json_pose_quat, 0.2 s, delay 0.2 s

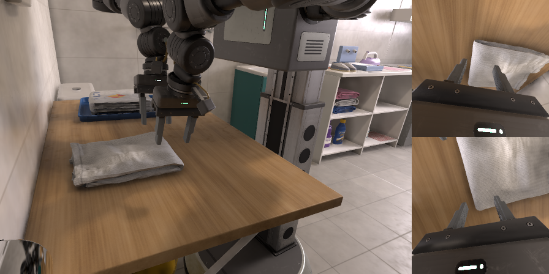R 412 -12 80, 10 25 -96, 99 -12 7, 59. L 427 127 81, 4 -27 -96, 99 -11 8, 59. Base. Camera 675 651 318, -50 -78 -37, -85 53 5
{"right": {"position": [0.412, -0.012, 0.080], "rotation": [0.061, -0.737, -0.662, -0.124], "gripper": 0.059}, "left": {"position": [0.427, 0.127, 0.081], "rotation": [0.116, 0.742, 0.656, -0.072], "gripper": 0.059}, "base": [0.000, 0.000, 0.000]}

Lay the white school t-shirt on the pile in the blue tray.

{"right": {"position": [0.408, -0.012, 0.054], "rotation": [0.050, -0.735, -0.663, -0.131], "gripper": 0.056}, "left": {"position": [0.422, 0.128, 0.054], "rotation": [0.126, 0.743, 0.654, -0.063], "gripper": 0.056}}
